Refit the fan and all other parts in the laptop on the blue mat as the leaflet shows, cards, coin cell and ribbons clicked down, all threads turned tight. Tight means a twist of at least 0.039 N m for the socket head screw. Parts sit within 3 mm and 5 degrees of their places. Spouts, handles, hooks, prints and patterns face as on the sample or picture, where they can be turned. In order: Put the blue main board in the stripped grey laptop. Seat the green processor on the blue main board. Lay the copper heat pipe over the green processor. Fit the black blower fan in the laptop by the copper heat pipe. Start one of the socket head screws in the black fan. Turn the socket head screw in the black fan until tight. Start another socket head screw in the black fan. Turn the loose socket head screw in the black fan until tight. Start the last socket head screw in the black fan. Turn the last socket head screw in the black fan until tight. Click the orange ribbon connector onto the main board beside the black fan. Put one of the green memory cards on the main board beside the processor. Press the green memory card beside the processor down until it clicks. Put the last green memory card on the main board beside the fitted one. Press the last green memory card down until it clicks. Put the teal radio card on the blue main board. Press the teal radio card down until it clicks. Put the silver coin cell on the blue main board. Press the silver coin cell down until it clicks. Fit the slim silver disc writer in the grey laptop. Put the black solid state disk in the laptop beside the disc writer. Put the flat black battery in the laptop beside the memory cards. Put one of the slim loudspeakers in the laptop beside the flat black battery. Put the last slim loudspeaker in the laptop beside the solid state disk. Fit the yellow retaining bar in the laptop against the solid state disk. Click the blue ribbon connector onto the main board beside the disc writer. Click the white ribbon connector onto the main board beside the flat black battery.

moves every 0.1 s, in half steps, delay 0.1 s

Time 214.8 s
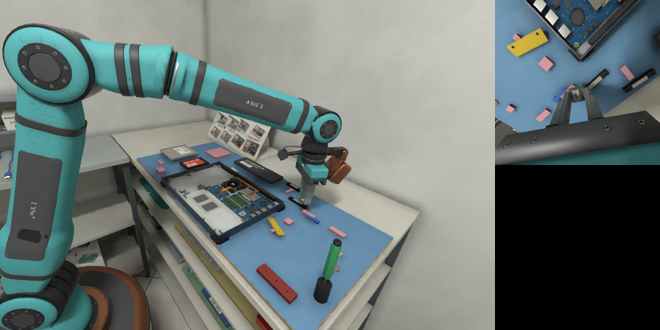C526 R545593391500600500493500600025

R384498489500602500500
R382498489500598500500
R383498489500592500500
R397502488500570500500
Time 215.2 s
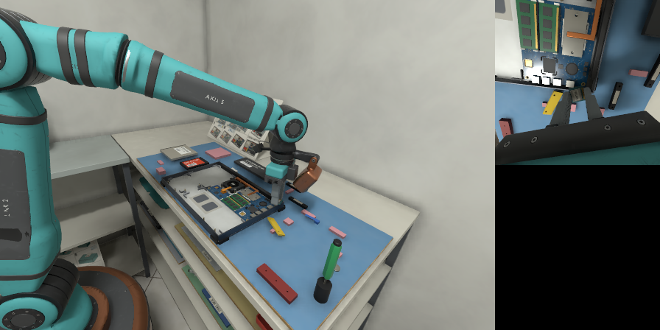C526 R523593388501600500555500584025

R417504490500548503500
R446508493500524503500
R467508497
R483506499
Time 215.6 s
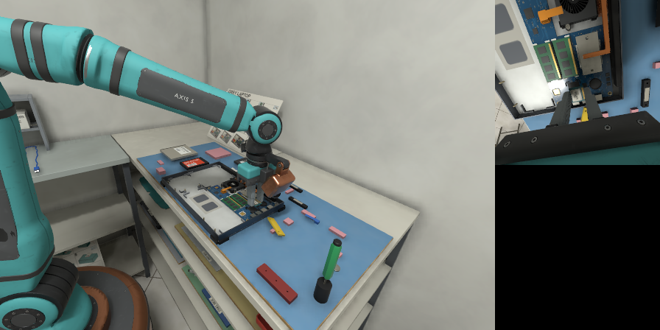C526 R509594387500600500576500564025

R493504499
hold
hold
R497498500
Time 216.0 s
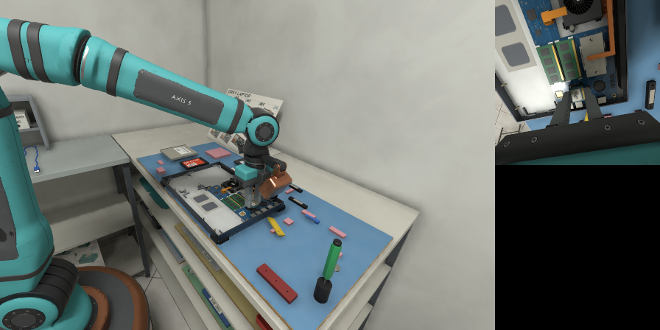C526 R508595386500600500576500564025

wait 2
R500506500
R500514500
R497516500
R497512500
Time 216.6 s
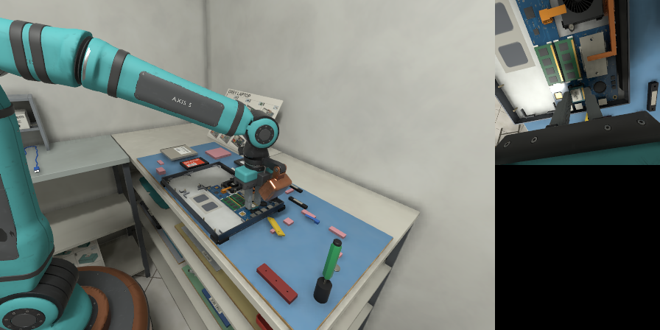C526 R508597386500600500576500565025

R497506500
R498504499
hold
R497500500498500499510
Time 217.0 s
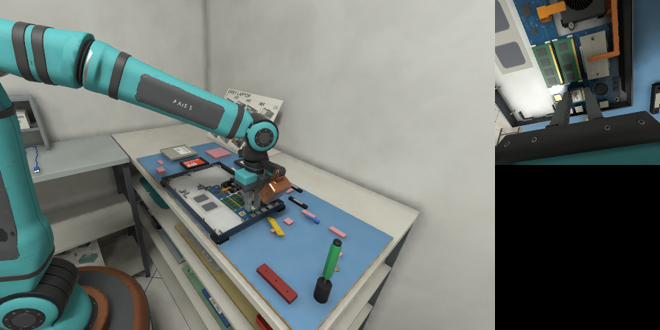C526 R508599386500600500576500565025

R499498502498500499505
hold
hold
hold
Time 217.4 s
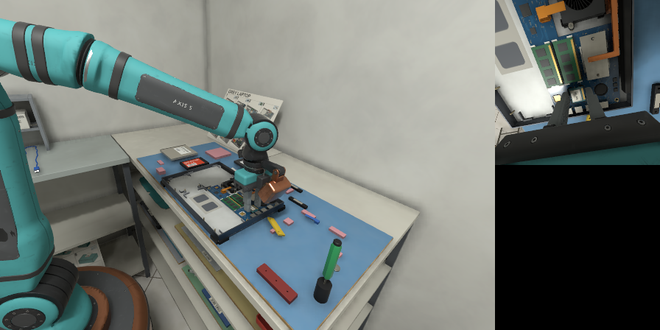C526 R508599387500600499576500565030

R498494499
R498488499
R498488499
R497492500501500498470
hold
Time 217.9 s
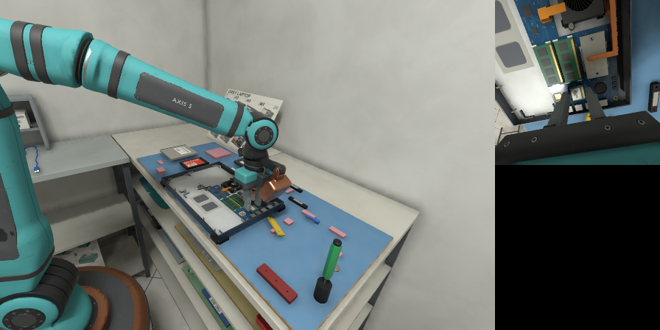C526 R508598386500600499576500565030

R497498500500500500500
R498502499
R500504500
R497508500
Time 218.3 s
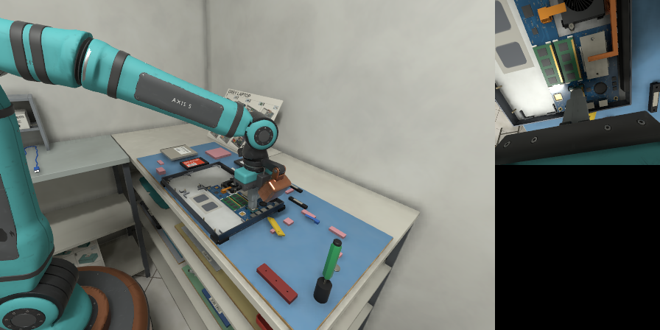C526 R508598386500600500576500565000

R497512500
R497516500
R497520500
R497524500
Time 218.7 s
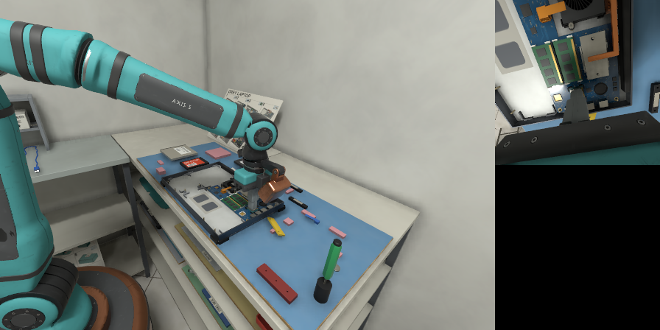C526 R508599386501600500576500565000

R497528500
R497528500
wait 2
R497518500
R497506500
R497492500
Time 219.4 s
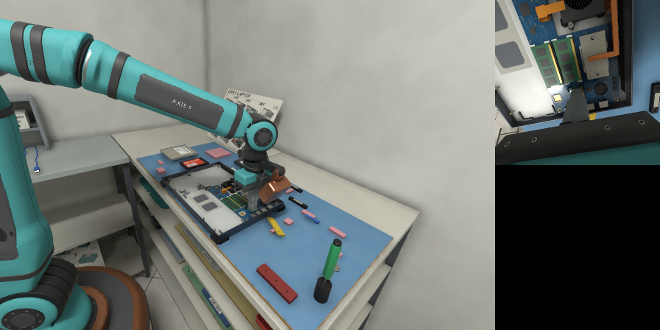C526 R508599386500600500576500565000

R500478497
R515466482
R534464460501500498529
R560476435
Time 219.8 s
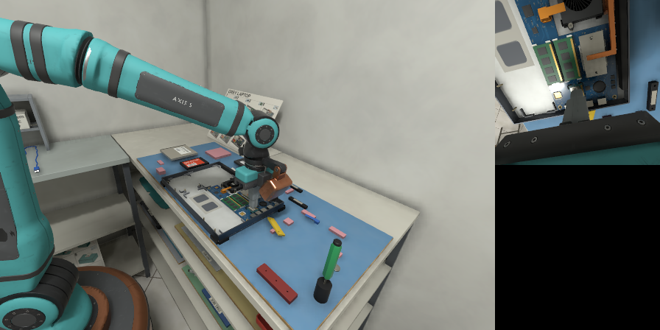C526 R509596386500600500576500565000

R581488417500500500500
R594494404
R597498398
R597498398
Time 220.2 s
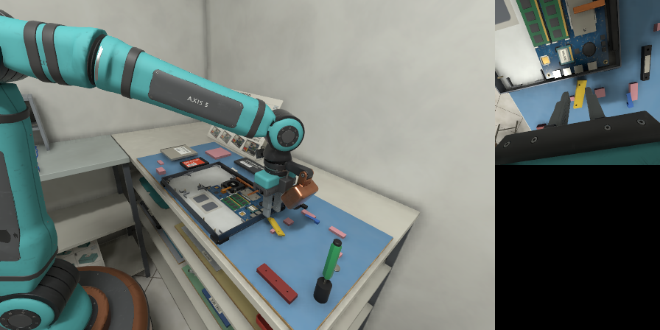C526 R523593372500600500576500565029

R595496400
R595498403
R590500406
R576506420
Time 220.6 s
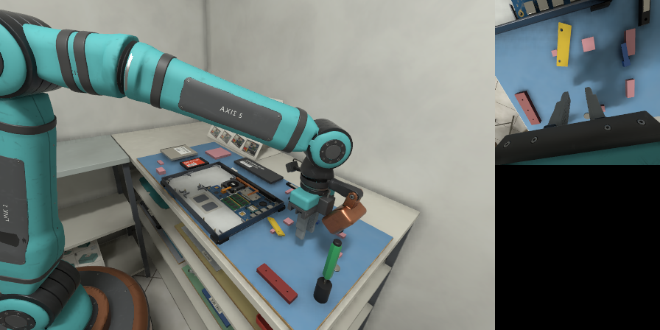C526 R541593353500600500576500565029

R557510438
R535512462
R520512480
R506510492
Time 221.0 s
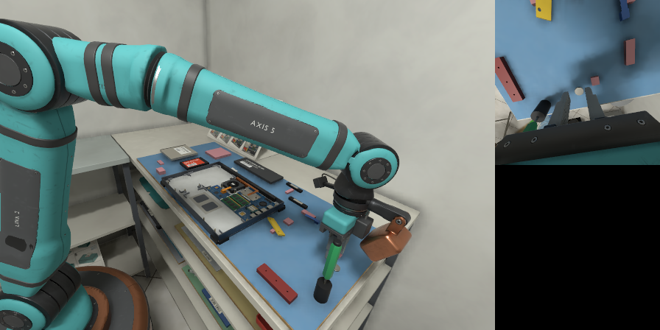C526 R553595340500600500576500565029

R501506498
hold
hold
hold
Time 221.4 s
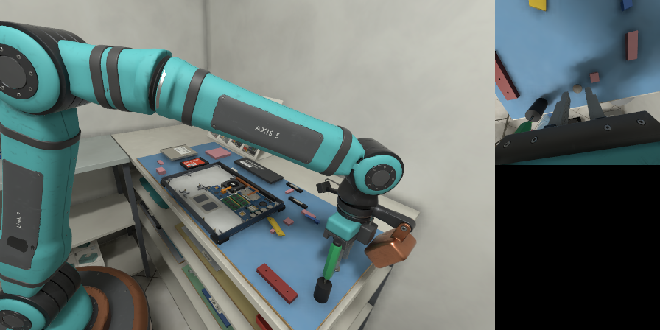C526 R555597339500600500576500565029

R497510500
R497522500
R497528500
R499520502
R499512502
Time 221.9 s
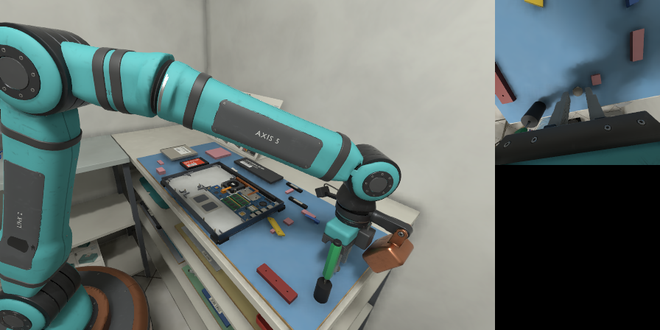C526 R555601339500600500576500565029

R497506500
R497502500
hold
R499496502500500500487
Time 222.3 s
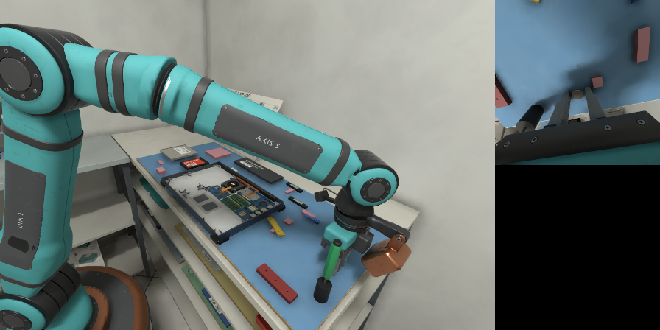C526 R555603339500600500576500565029

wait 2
R497498500
hold
R497498500500500500496
hold
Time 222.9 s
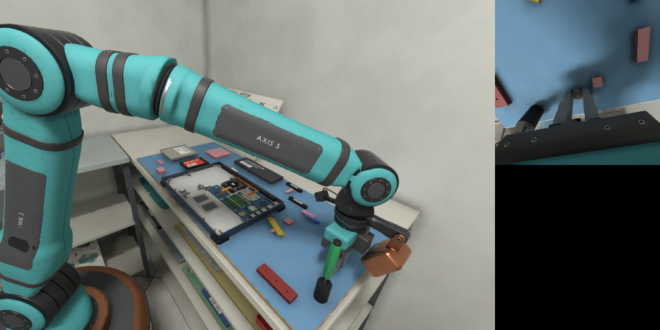C526 R555603339500600500576500565019

hold
R497488500
R496480502
R494464508
R486454520
R464452548
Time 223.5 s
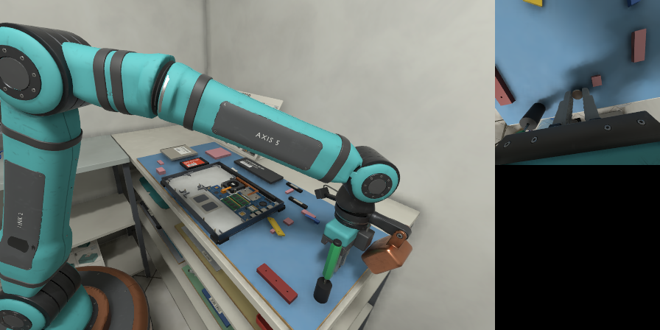C526 R554600339500600500576500565019

R440460580
R422474607
R416488618
R414496621
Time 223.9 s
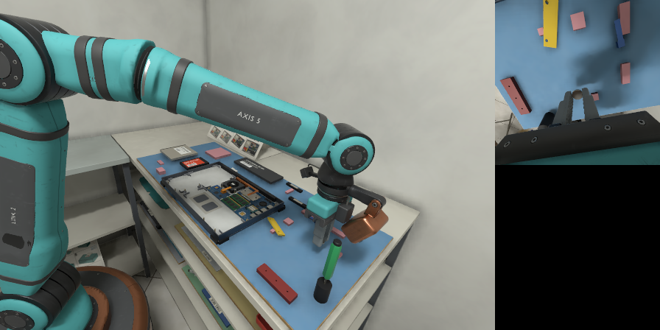C526 R545593352500600499576500565019

R412498622
R412498622
R415498619
R425502604
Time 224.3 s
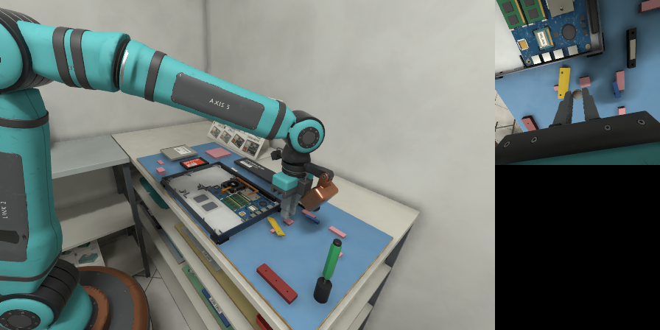C526 R529593375500600499576500565019

R439504585
R458506556
R474508533
R487508515
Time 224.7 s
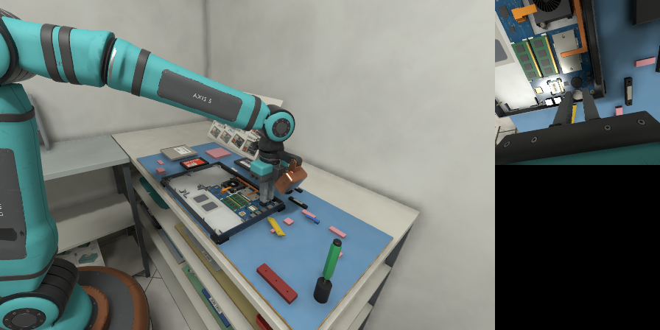C526 R518594391500600499576500565019

R495506506
hold
hold
hold
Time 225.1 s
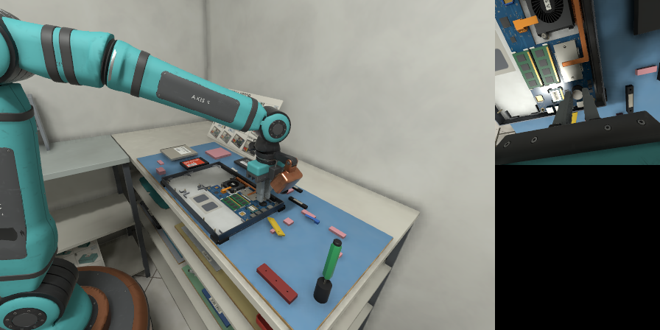C526 R516595394500600500576500565019

hold
hold
R498498499
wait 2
R498506499
R498514499
R500518500
R500514500
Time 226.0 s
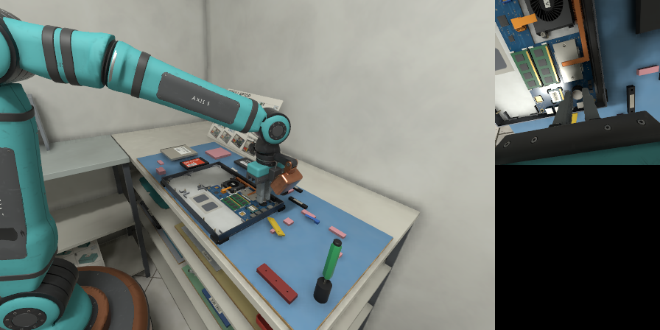C526 R516597393500600500576500565019

R498508499
R498504499
hold
R497498500500500500510
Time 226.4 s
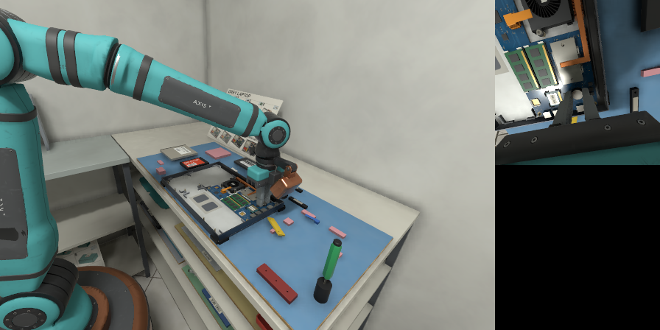C526 R517599393500600500576500565019

R497498500500500500505
hold
hold
hold
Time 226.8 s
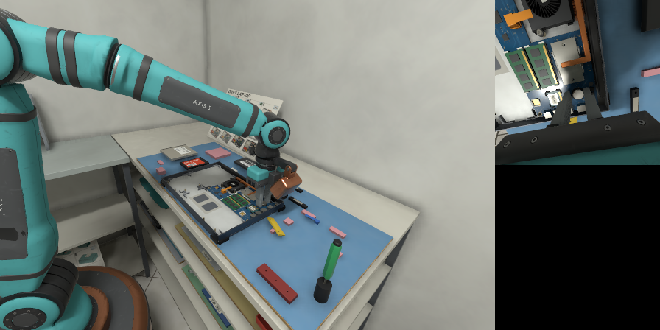C526 R516599393500600500576500565024

R500492500
R500488500
R498488499
R497492500501500498476
hold
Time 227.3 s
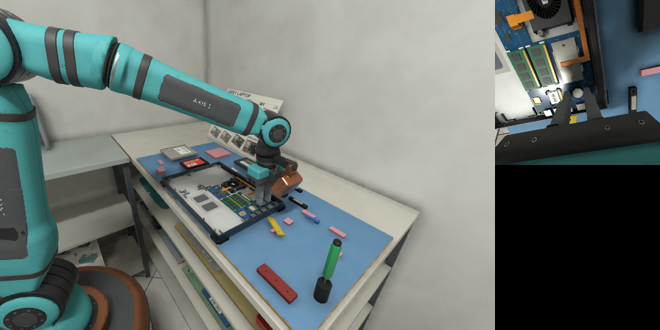C526 R517598393500600500576500565024

R497498500
R498502499
R498504499
R498508499
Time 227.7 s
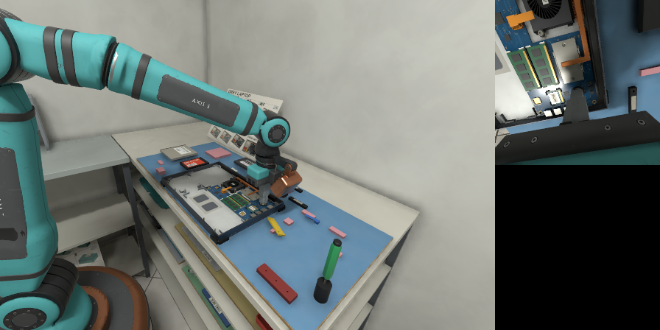C526 R517599393500600500576500565000

R497512500
R497516500
R499520502
R499524502
R499528502499500502500
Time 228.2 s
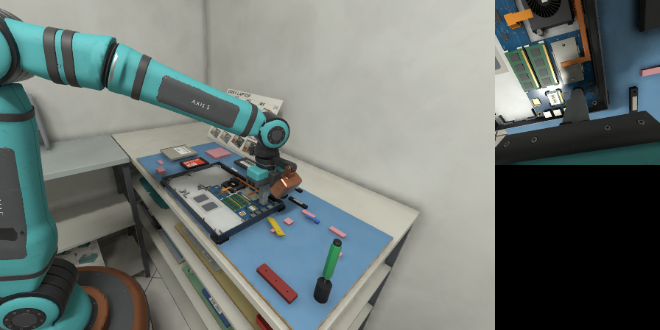C526 R517599393501600501576499565000

hold
hold
R499518502
R497506500
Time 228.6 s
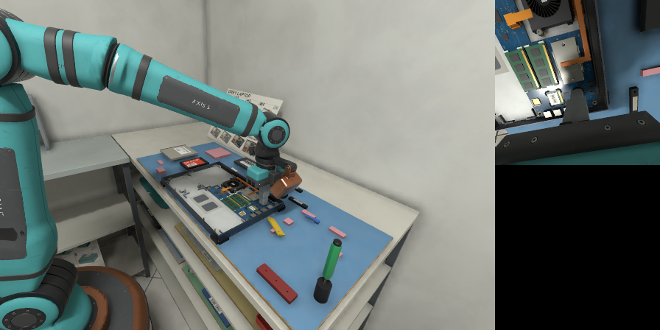C526 R517599393500600500576500565000

R497490500
R495474503
R481458513503500497500
R460454529504500495526
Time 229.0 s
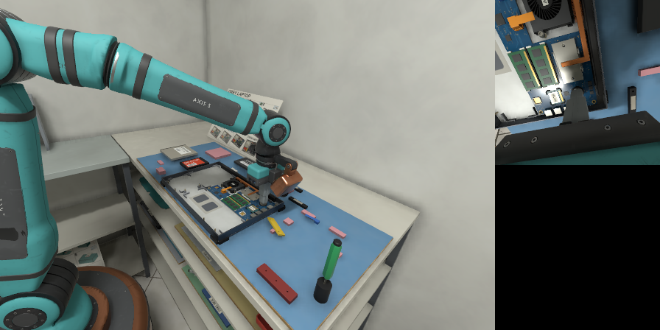C526 R516597394500600500576500565000

R432466553508500491500
R410480573509500489500
R395490584512500486500
R391494589513500485500
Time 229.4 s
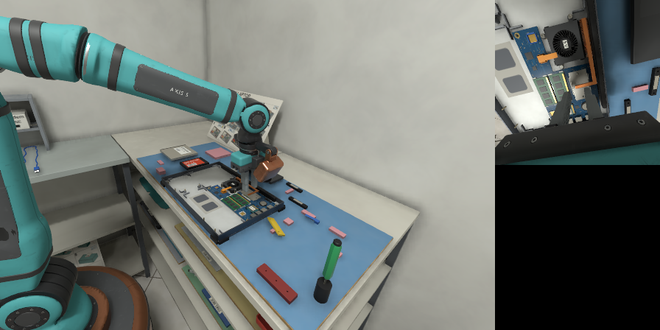C526 R503591404506600504576493564026

R390496590515500482500
R391496591518500481500
R391496591518500481500
R391496591518500481500
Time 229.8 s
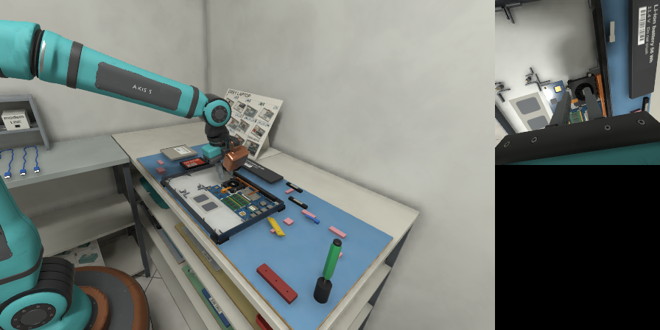C526 R483591421517598514575478563026

R391496592520500480500
R390496590520500480500
R390496590520500480500
R390496591520500480500
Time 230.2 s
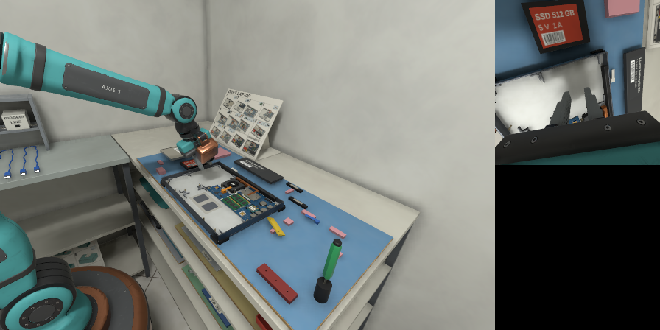C526 R460591440532591525570459559026

R390496591518498481500
R390494591518498481500
R390494591517498483500
R390494590516500484500
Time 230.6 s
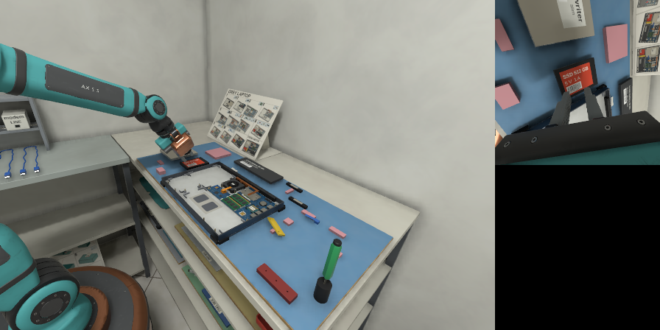C526 R443590455542584534565446554026

R390496587513500488500
R394498586512498489500
R409502572509498492500
R428508558
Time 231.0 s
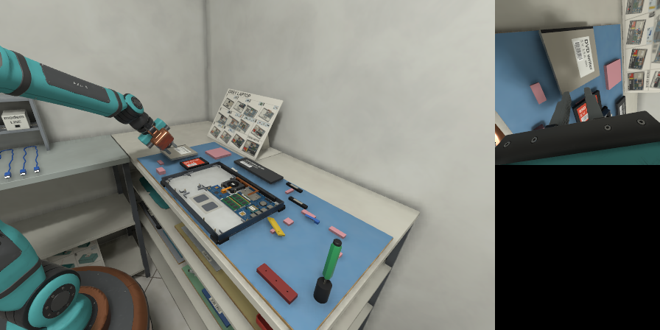C526 R423590471549578540559437550026

R455510535
R473512519
R488508508
R493506502
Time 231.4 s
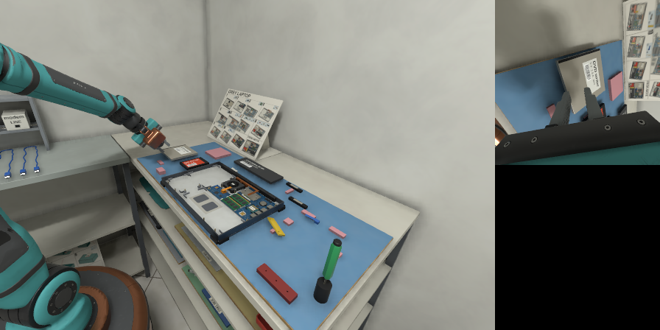C526 R415592477549577541559436549026

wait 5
R500498497
hold
hold
R500514497
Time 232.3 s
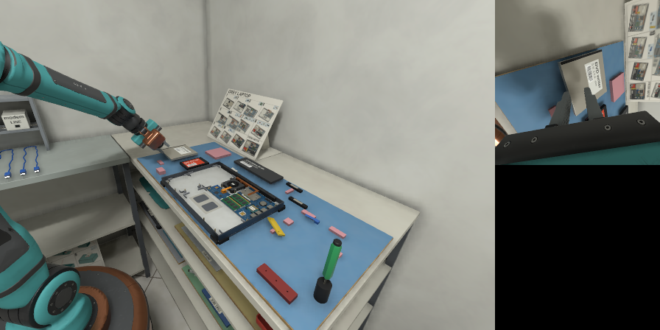C526 R414593478549577541559436549026

R500528497
R503534500
R507526504
R509514505
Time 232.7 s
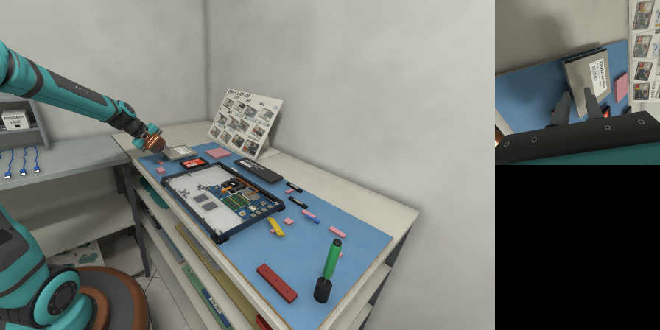C526 R415597478549577541559436549026

R509504505
R506490505
R503482503
R503472503
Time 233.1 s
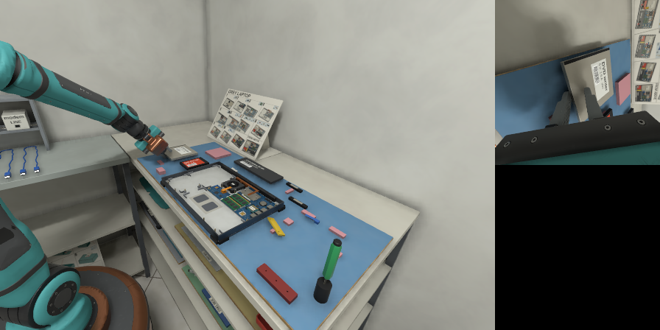C526 R416599479549577541559436549026

R504464501
R509454505
R512450507
R518446515
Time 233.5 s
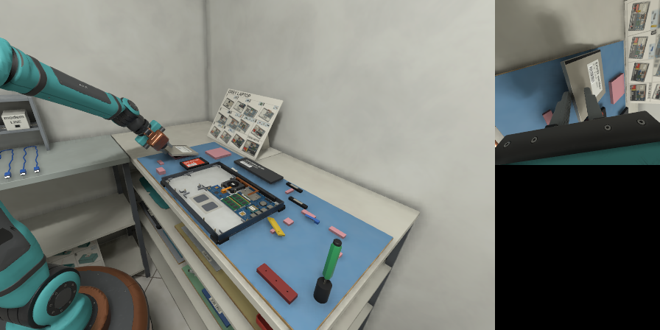C526 R417593480549577541559436549026

R523442519
R528444523
R530450523
R527462520
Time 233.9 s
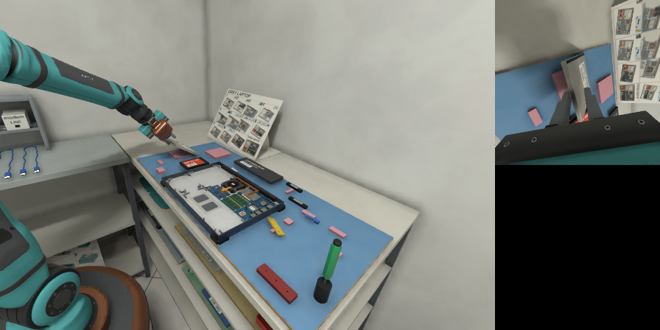C526 R422582484549577541559436549026

R520472517
R512486510
R508496506
R506504502
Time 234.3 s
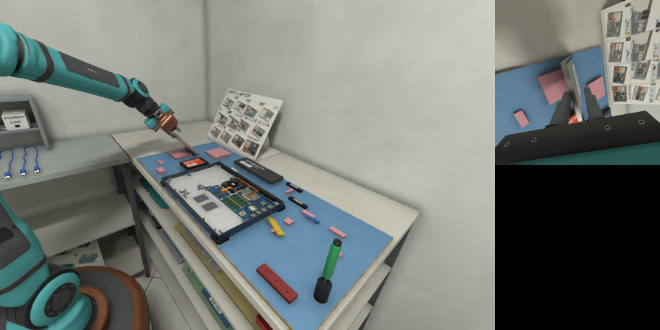C526 R426578487549577541559436549026

R504506501
hold
R498502499500498500474
R495502496
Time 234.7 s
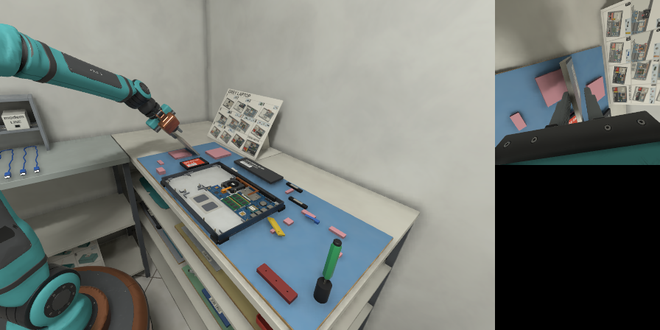C526 R427579488549577541559436549026

R494504492
hold
hold
hold
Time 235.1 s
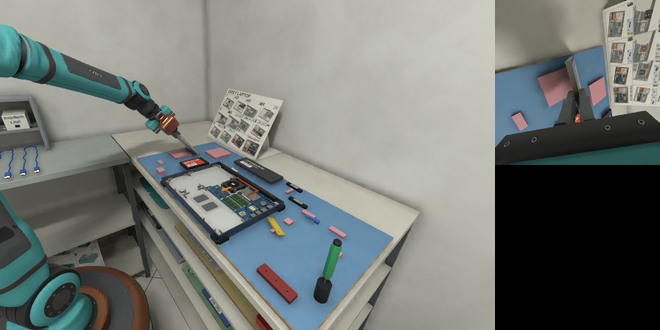C526 R426580487549577542558436550009

hold
R498490499
R500480497
R503464490
R513452479501502498500
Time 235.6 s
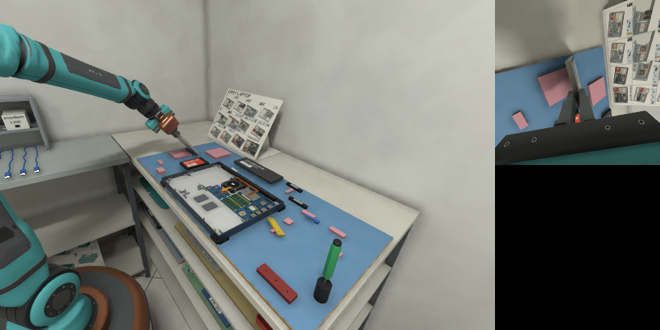C526 R426578487549577541559436550009

R536452449
R561460418503500497500
R580474392
R587488382
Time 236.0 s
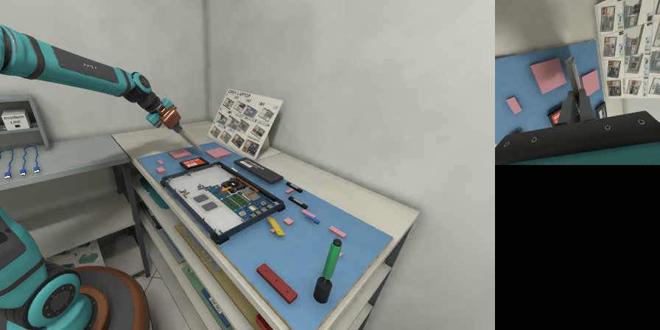C526 R434571477549576542558435549009

R589496379500502497500
R591498378
R591496378501502496500
R590498382
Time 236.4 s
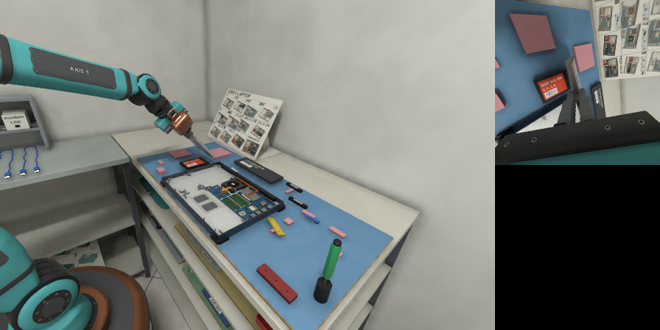C526 R449570457549576543558435549009

R578502396
R564506415
R543508442
R525510464
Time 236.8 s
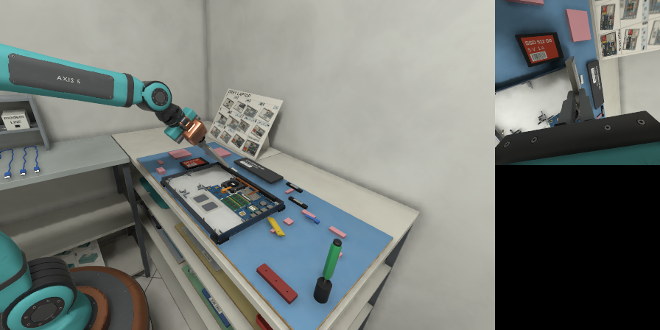C526 R465571436550575543557434548009

R511510483
R504508493
hold
hold
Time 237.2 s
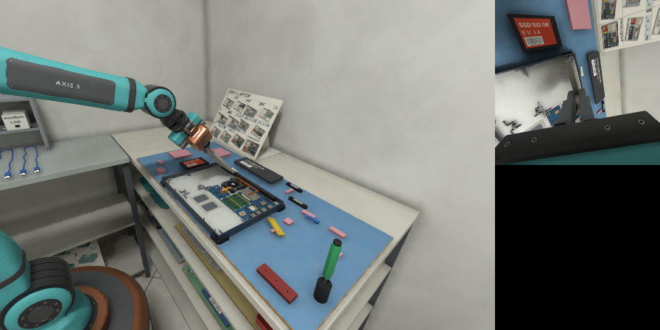C526 R467573433551575542557434549009

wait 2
R498502499
R498506499
R498508499
R497508500
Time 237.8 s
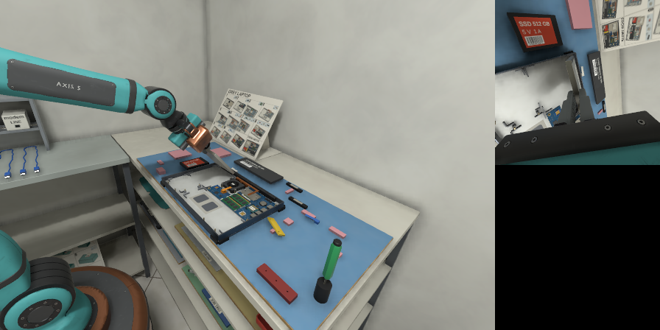C526 R467574433551575542557434549009

R497510500
R498510499
R498510499
R498508499
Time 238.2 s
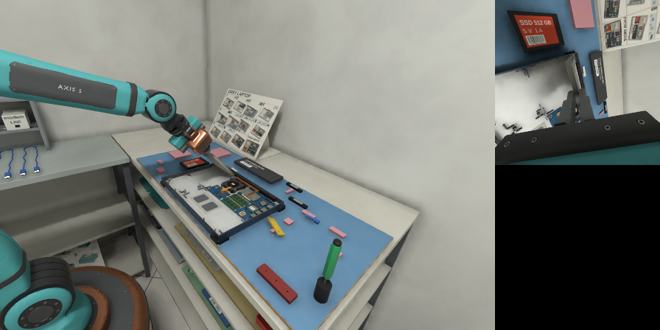C526 R467576433551575542557434548009

R498508499
R498506499
hold
hold
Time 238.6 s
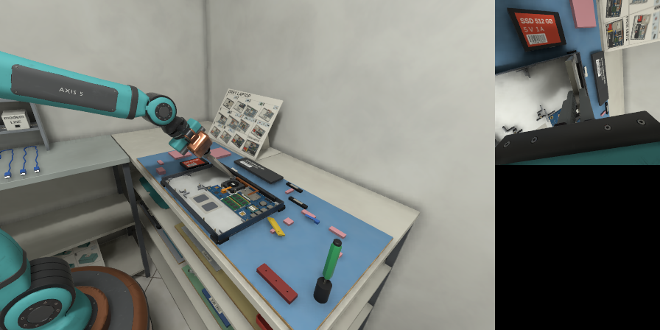C526 R467578433551575543557434548009

hold
R498498499500500500523
hold
hold
